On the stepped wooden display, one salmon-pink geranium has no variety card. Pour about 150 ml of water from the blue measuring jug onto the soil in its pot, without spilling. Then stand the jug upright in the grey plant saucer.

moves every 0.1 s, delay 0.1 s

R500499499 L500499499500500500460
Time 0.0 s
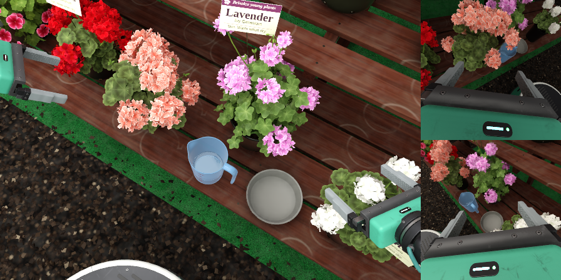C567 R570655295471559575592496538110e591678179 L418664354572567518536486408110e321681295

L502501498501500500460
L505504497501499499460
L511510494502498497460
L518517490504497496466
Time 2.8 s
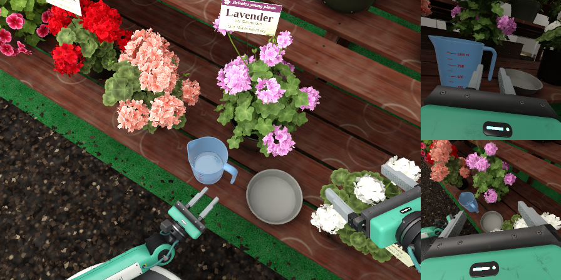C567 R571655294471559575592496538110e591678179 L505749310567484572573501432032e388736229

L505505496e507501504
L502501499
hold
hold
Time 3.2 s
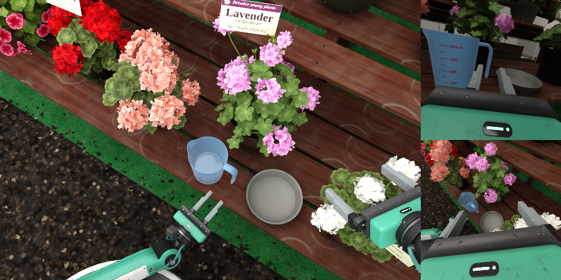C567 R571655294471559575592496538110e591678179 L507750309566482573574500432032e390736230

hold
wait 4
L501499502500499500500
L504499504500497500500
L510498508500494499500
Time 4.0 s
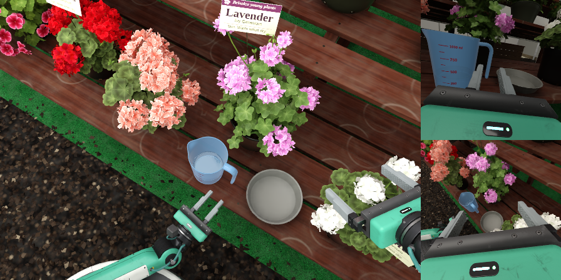C567 R571655294471559575592496538110e591678179 L508750310565483574575500434032e391736230

L514498512500492499500e529500500
L518498517501489499500e536499505
L521498520501488499500e539498512
L521497523500491500500e534497519
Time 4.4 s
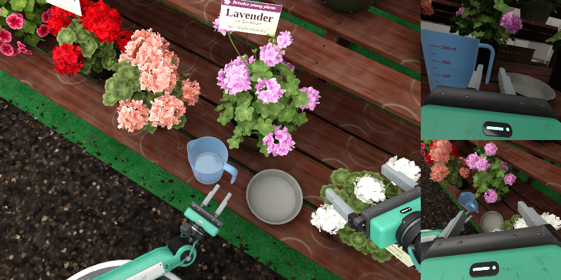C567 R571655294471559575592496538110e591678179 L515750317553481582584500446032e405736232

L518495525500495500500e526497520
L514494523e519498518
L512494519e513499518
L508496513e506499517
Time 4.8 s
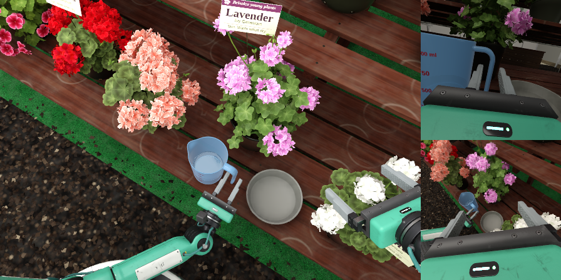C567 R571655294471559575592496538110e591678179 L521748326550481585586500449032e413735239

L504497508e502499513
L501498504
hold
hold
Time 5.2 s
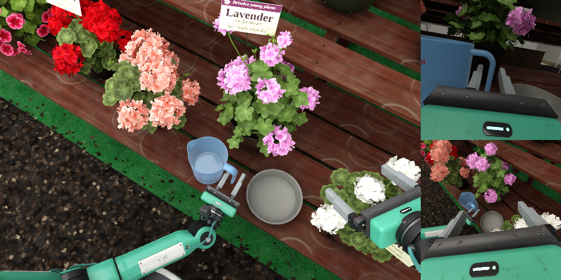C567 R571655294471559575592496538110e591678179 L523748329550481585586500449032e414735244

L499499500500500500468
hold
hold
hold
hold
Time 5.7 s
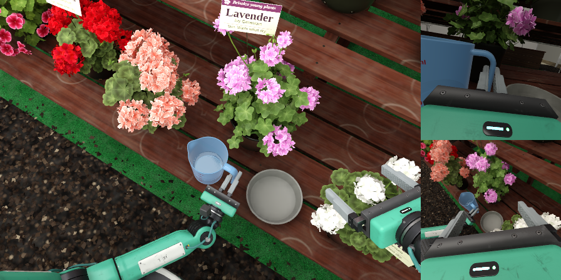C567 R571655294471559575592496538110e591678179 L523748329550481584586501449010e414735244

hold
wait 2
L500495499
L500488499
L501477497499502499500
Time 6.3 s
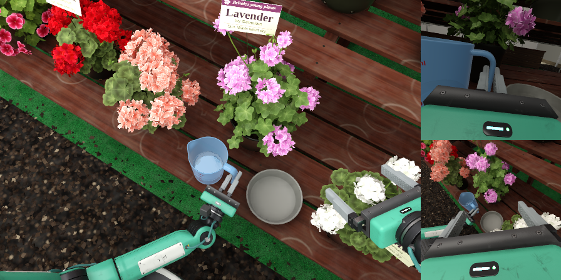C567 R571655295471559575592496538110e591678179 L523746329550481585586499449010e414735243

L501467495500504500500
L499461489500509500500
L496459484500514499500
L494459481499518499500
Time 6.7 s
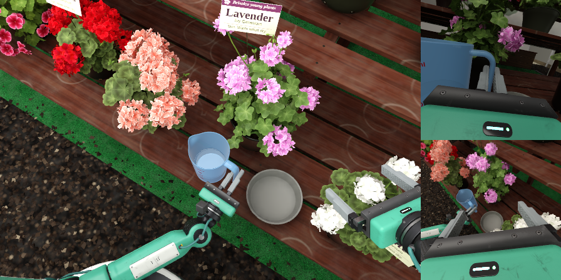C567 R571655294471559575592496538110e591678179 L523731325560482578579496438010e408736237

L494461481499519499500
L494461481500518499500
L494462481500518499500
L494461480499518498500e500498482
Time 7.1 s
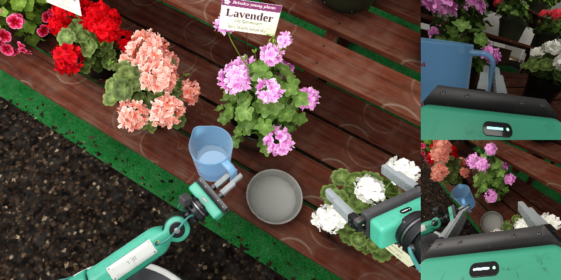C567 R571655294471559575592496538110e591678179 L520716317579483559559492419010e402736231

L494460480499518498500e504498484
L493459481499518499500e506498492
L493457483498518499500
L492453484498518499500
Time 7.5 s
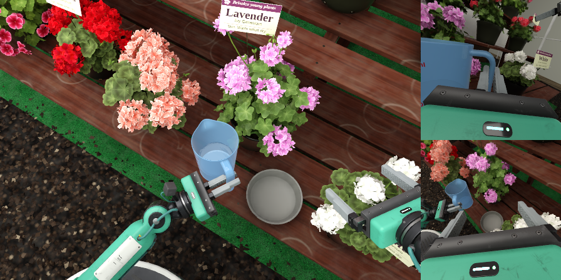C567 R571655294471559575592496538110e591678179 L518699309591482537535487407010e404735226

L492449485497518498500
L492447488497517499500
L493445491496516499500
L492444495496515499500
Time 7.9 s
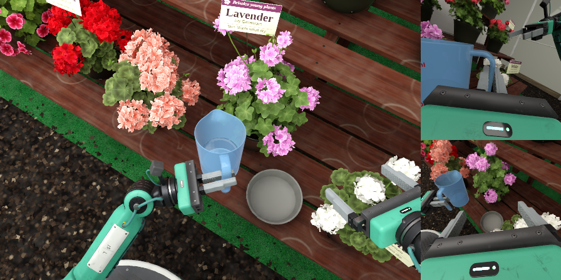C567 R571655294471559575592496538110e591678179 L515678303598483514510479403010e410735236

L492443498496513499500
L493443500495512499500e527493545
L492443501495512499500e529489547
L488444504495512499500e527486550
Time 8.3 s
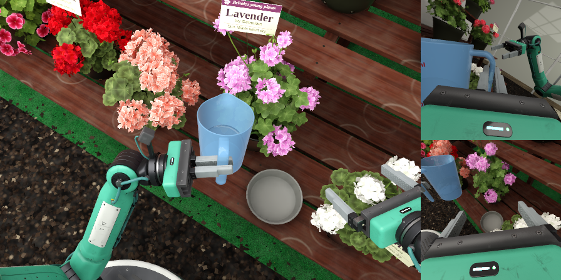C567 R571655294471559575592496538110e591678179 L512655303598483496491469405010e420732254

L483447507495511500500
L475453512494510500500
L466460516494509500500
L458471521495508500500e494486542
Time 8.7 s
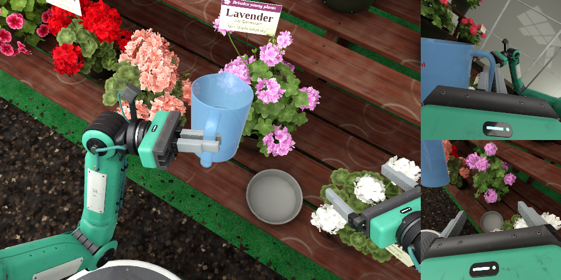C567 R571655294471559575592496538110e591678179 L502636307597483483477459412010e426725276

L454481524496507500500e486490535
L452489526496505500500e479493528
L452495526496504501500e475495523
L452498527497504501500e474496521
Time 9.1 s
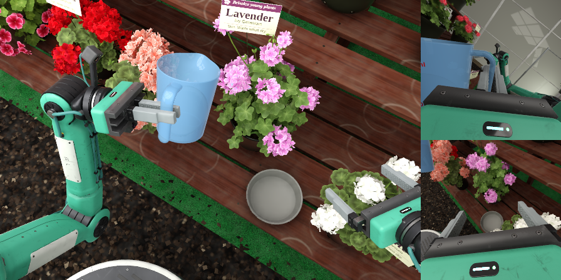C567 R571655294471559575592496538110e591678179 L482631317596484476471452417010e418721289

L451499527497504500500e474496520
L452498527497503500500e474495518
L452498527496503501500e473493518
L452498527496504501500e473492517
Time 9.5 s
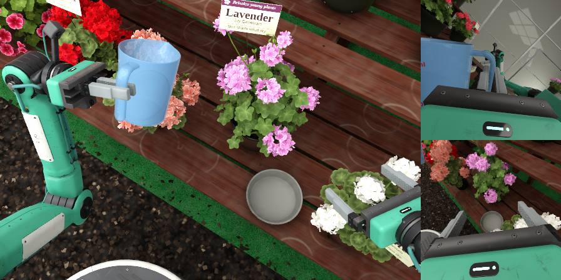C567 R571655294471559575592496538110e591678179 L462630328595485472468446422010e406718298

L451499527497504500500e474492517
L452498527497503500500e474491516
L452499527496503501500e473490515
L453504527496504501500e470490512
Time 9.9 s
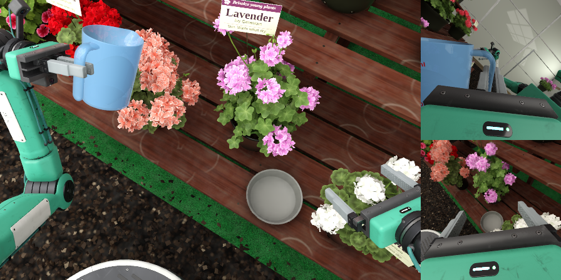C567 R570655295471559575592496538110e591678179 L441630339593485467465440428010e394714305

L456512526495503502500e457494505
L469528521493502503500e461504492
L484541515492501503500e467511480
L498550509492501503500e473515473
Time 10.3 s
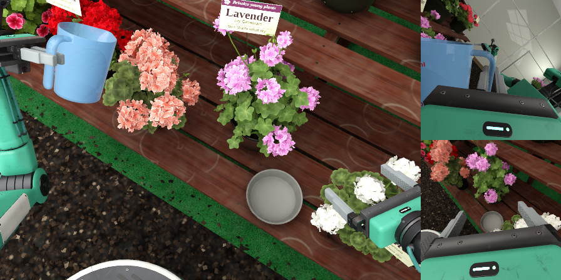C567 R570655295471559575592496538110e591678179 L428641348593485465465431436010e379715303

L504550505493500504500
L506545502494500504500
L506536501495500503500
L504525501497500502500
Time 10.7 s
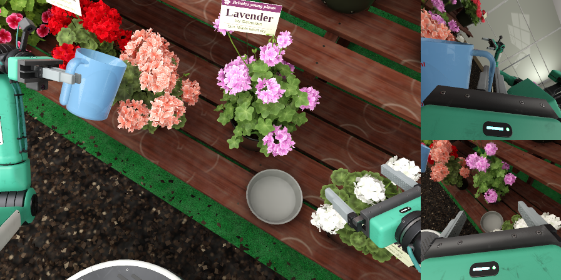C567 R570655295471559575592496538110e591678179 L430661350593487466469424444010e374720293

L502514500498500501500
L501505499
hold
hold
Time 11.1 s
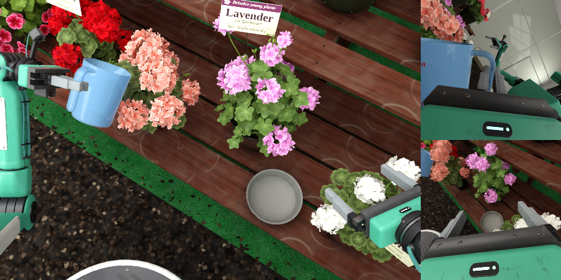C567 R570655295471559575592496538110e591678179 L430665350593487467470422445010e373721291

hold
hold
L500497499501500499500
hold
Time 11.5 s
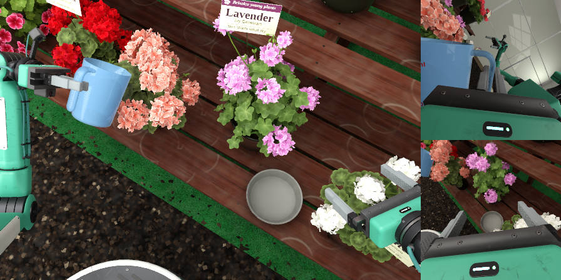C567 R570655295471559575592496538110e591678179 L430665350593487467470422445010e373721291

hold
hold
hold
hold
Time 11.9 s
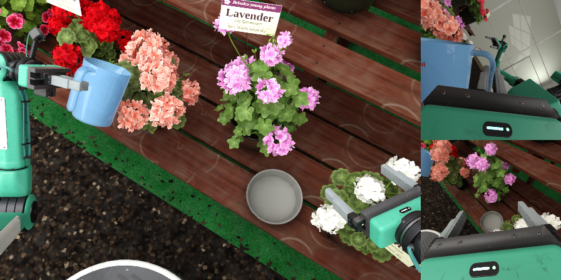C567 R570655295471559575592496538110e591678179 L431665350593487467469422445010e373721291

hold
hold
hold
hold
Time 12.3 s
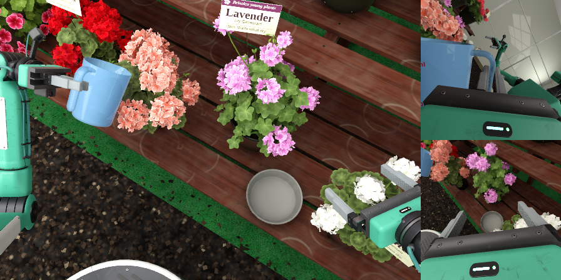C567 R570655295471559575592496538110e591678179 L431665350593487467469422445010e373721291

hold
hold
hold
hold
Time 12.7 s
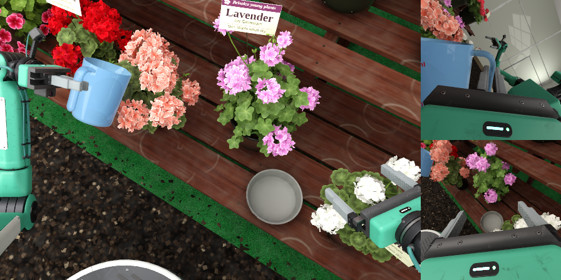C567 R570655295471559575592496538110e591678179 L431665350593487467469422445010e373721291

hold
hold
hold
hold
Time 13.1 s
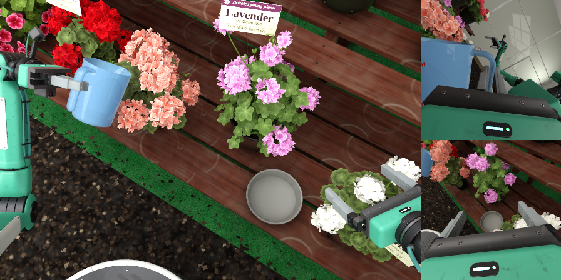C567 R570655295471559575592496538110e591678179 L431665350593487467469422445010e373721291

hold
hold
hold
hold
